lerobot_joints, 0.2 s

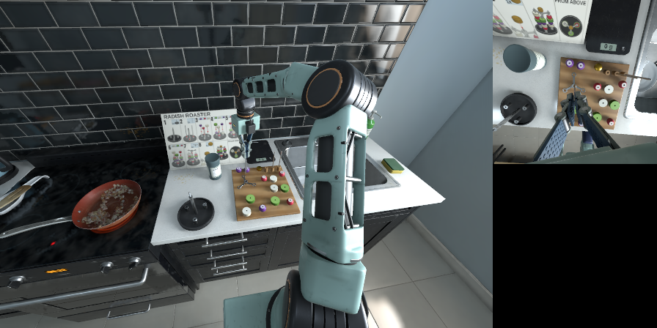R joints 22 41 43 78 -28 71 2, 598 40 194, 1 0 -100, 36 -93 0, 4. Torso joints 442. Base. Camera 2 123 670, 74 -11 -67, -14 -99 0
{"j1.pos": 22.3, "j2.pos": 41.0, "j3.pos": 43.0, "j4.pos": 78.4, "j5.pos": -28.4, "j6.pos": 71.1, "j7.pos": 1.5, "grip.pos": 3, "t1.pos": 441.6, "forward.pos": 0.0, "left.pos": 0.0, "turn_left.pos": 0.0}

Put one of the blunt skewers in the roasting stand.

{"j1.pos": 19.5, "j2.pos": 39.1, "j3.pos": 45.4, "j4.pos": 82.8, "j5.pos": -28.1, "j6.pos": 69.7, "j7.pos": 5.8, "grip.pos": 0, "t1.pos": 441.2, "forward.pos": -0.1, "left.pos": -0.1, "turn_left.pos": 0.0}
